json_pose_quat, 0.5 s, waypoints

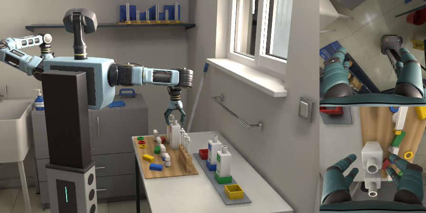R 448 -372 178, -1 0 -100, -47 88 0, 71, tips 19 -44 131, 19 44 131, -19 44 131, -19 -44 131. L 341 410 436, 0 0 -100, 0 -100 0, 112, tips 19 66 131, 19 -66 131, -19 -66 131, -19 66 131. Base. Camera -1424 -888 840, 91 30 -28, 31 -95 0
{"right": {"position": [0.448, -0.372, 0.178], "rotation": [0.003, 0.241, -0.971, 0.001], "gripper": 0.071, "thumb": [0.019, -0.044, 0.131], "index": [0.019, 0.044, 0.131], "middle": [-0.019, 0.044, 0.131], "ring": [-0.019, -0.044, 0.131]}, "left": {"position": [0.341, 0.410, 0.436], "rotation": [0.000, 1.000, 0.000, -0.001], "gripper": 0.112, "thumb": [0.019, 0.066, 0.131], "index": [0.019, -0.066, 0.131], "middle": [-0.019, -0.066, 0.131], "ring": [-0.019, 0.066, 0.131]}, "base": [0.000, 0.000, 0.000]}

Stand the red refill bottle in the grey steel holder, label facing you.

{"right": {"position": [0.448, -0.372, 0.140], "rotation": [0.001, 0.241, -0.971, 0.002], "gripper": 0.072}}
